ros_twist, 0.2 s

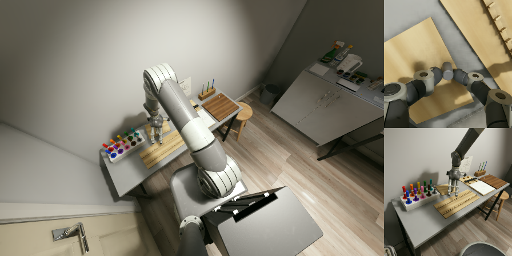R 606 151 799, -5 3 -100, -90 43 6, 15, tips 0 -20 176, 30 121 161, 0 18 178, -30 124 157. Base. Camera 3 129 1703, 48 -21 -85, -40 -92 0

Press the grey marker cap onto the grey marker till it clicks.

twist: {linear: {x: 0.000, y: 0.000, z: 0.105}, angular: {x: 0.00, y: 0.00, z: 0.00}}
gripper: {position: 0.000}
thumb: {thumb_x: 0.000, thumb_y: 0.044, thumb_z: -0.015}
index: {index_x: 0.000, index_y: -0.028, index_z: 0.027}
middle: {middle_x: 0.000, middle_y: -0.066, middle_z: -0.028}
ring: {ring_x: 0.000, ring_y: -0.033, ring_z: 0.029}
cmd_vel: {linear: {x: 0.000, y: 0.000}, angular: {z: 0.00}}
